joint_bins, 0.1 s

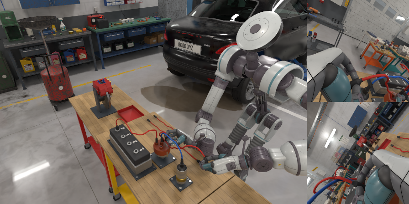R joints 49 1 -53 94 -73 -101 161, 733 19 173, 99 -14 0, -14 -99 1, 0, tips 23 44 132, 27 71 134, 9 56 78. L joints 60 85 -52 120 75 -13 74, 661 304 233, 22 -83 -51, -97 -26 1, 3, tips 24 -42 132, 27 -73 134, 9 -56 78. Torso joints 469. Base. Camera 1147 843 1009, -33 -78 -52, -91 41 -4

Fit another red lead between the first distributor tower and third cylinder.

127 128 128 128 128 128 129 0 128 128 128 128 128 128 128 128 128 128 128 128 128 128 128 128 0 128 128 128 128 128 128 128 128 128 128 128 128 128
